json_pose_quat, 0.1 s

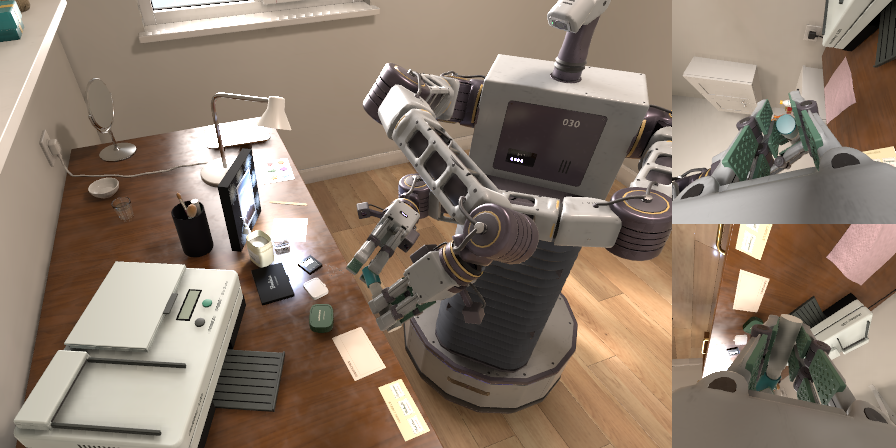R 714 -173 213, 17 -57 -81, 78 -42 46, 23. L 656 -239 239, 100 -7 1, -2 -41 -91, 25. Camera 1173 -44 801, -68 -33 -65, -43 90 -1
{"right": {"position": [0.714, -0.173, 0.213], "rotation": [0.305, 0.841, 0.442, -0.062], "gripper": 0.023}, "left": {"position": [0.656, -0.239, 0.239], "rotation": [0.364, -0.576, 0.404, -0.610], "gripper": 0.025}}

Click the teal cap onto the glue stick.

{"right": {"gripper": 0.001}, "left": {"position": [0.657, -0.236, 0.237], "gripper": 0.000}}
